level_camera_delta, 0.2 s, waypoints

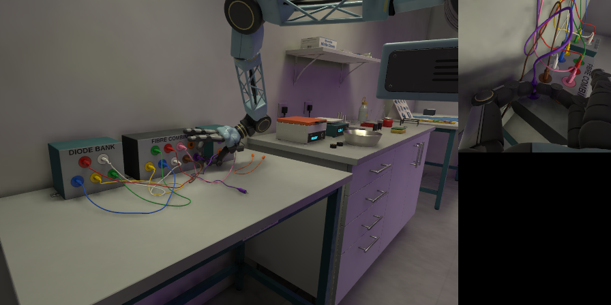R -105 277 1050, -82 52 -26, -40 -83 -39, 4, tips 0 -15 159, 30 111 168, 0 12 161, -30 118 163. Camera 330, 0 24 97, 100 -2 0

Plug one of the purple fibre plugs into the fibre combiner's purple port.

R497501502500500499496t500522485i500492505m500469476r500492506
